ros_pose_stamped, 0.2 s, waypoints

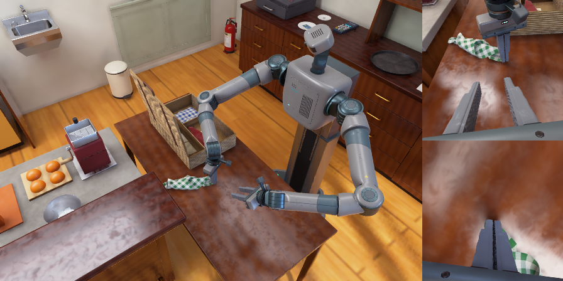R 624 -74 23, -1 -1 -100, 93 38 -1, 2. L 632 138 168, 14 -78 -60, -98 -17 0, 41. Base. Camera 1211 782 1403, -39 -58 -71, -82 57 -1
right_pose: {position: {x: 0.6237, y: -0.0737, z: 0.0231}, orientation: {x: -0.558, y: -0.830, z: 0.005, w: 0.002}}
right_gripper: {position: 0.0020}
left_pose: {position: {x: 0.6317, y: 0.1383, z: 0.1684}, orientation: {x: 0.686, y: -0.576, z: 0.340, w: 0.286}}
left_gripper: {position: 0.0409}
base: {forward: 0.0000, left: 0.0000, turn_left: 0.000}

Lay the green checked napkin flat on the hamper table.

right_pose: {position: {x: 0.6212, y: -0.0728, z: 0.0621}, orientation: {x: -0.523, y: -0.852, z: 0.003, w: 0.003}}
right_gripper: {position: 0.0028}
left_pose: {position: {x: 0.6162, y: 0.1445, z: 0.1728}, orientation: {x: 0.690, y: -0.576, z: 0.337, w: 0.280}}
base: {forward: -0.0001, left: -0.0003, turn_left: 0.000}
